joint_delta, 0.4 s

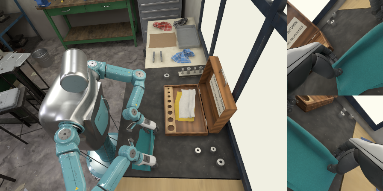R joints 89 68 -97 132 -136 71 -103, 446 -259 19, -13 1 -99, 99 -6 -13, 24, tips 15 27 124, 21 66 126, 4 67 125. L joints 83 5 -92 106 34 -96 95, 455 -63 24, 0 0 -100, -100 6 0, 22, tips 15 -29 124, 21 -66 125, 4 -68 125. Torso joints 222. Base. Camera 553 -555 1005, -13 63 -77, 99 5 -12

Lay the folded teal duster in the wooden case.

R500500500500500500500491t500505499i500497499m500498499 L500500500500500500500493t501493499i500505499m500502500 B500500500
